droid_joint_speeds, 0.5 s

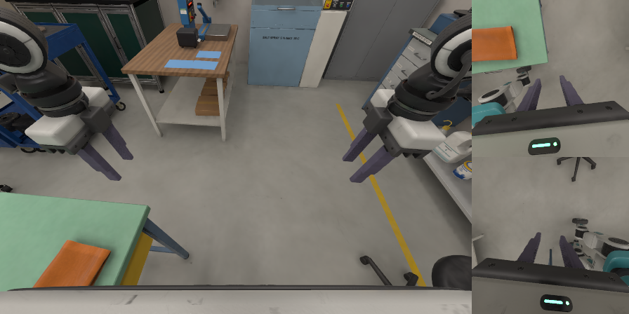R joints 112 65 -103 120 -79 91 -31, 382 -283 365, 1 1 -100, -100 9 -1, 50. L joints 87 63 -74 119 95 -102 141, 387 277 368, -1 0 -100, 100 -9 -1, 50. Torso joints 395. Base. Head 0 52. Camera 145 -1 703, 62 0 -78, 0 -100 0

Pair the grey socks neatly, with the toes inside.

[0.00, 0.00, 0.00, 0.00, 0.00, 0.00, 0.00, 0.61, 0.00, 0.00, 0.00, 0.00, 0.00, 0.00, 0.00, 0.61, 0.000, -0.034, 0.004, -0.387, 0.00, 0.00]
